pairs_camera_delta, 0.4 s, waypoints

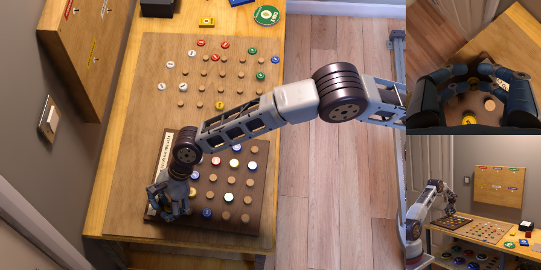R -110 209 1397, -30 73 62, -68 -62 39, 15, tips 18 -16 131, 18 15 131, -18 15 130, -18 -15 130. Base. Camera 1370, -6 -48 -88

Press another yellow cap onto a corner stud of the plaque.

position x=+2 y=+16 z=+28 grip=-12 thumb thumb_x=+0 thumb_y=+6 thumb_z=+0 index index_x=+0 index_y=-8 index_z=+0 middle middle_x=+0 middle_y=-6 middle_z=+0 ring ring_x=+0 ring_y=+5 ring_z=+0 | base forward=+0 left=+0 turn_left=+0.0
